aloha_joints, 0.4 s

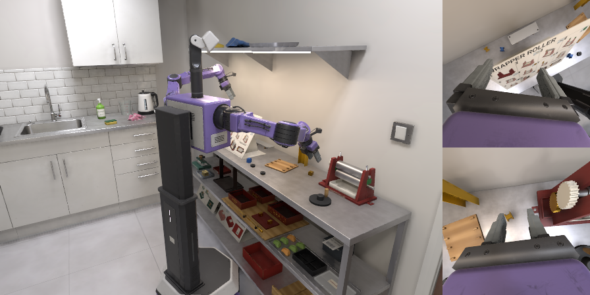R joints 90 96 75 122 38 62 34, 489 -440 122, 56 -13 -82, -21 -98 1, 45. L joints 128 55 61 78 -29 -87 171, 610 313 354, 30 -38 -88, -78 -62 0, 94. Torso joints 821. Base. Camera -835 -1152 691, 63 70 -33, 74 -68 -2
[2.240, 0.963, 1.061, 1.355, -0.503, -1.527, 2.990, 1.00, 1.570, 1.668, 1.315, 2.132, 0.658, 1.084, 0.598, 0.48, 0.821, 0.000, 0.000, 0.000]

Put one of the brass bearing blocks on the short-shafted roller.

[2.240, 0.964, 1.061, 1.357, -0.504, -1.527, 2.990, 1.00, 1.504, 1.629, 1.213, 2.042, 0.863, 0.734, 0.340, 0.48, 0.821, 0.000, 0.000, 0.000]
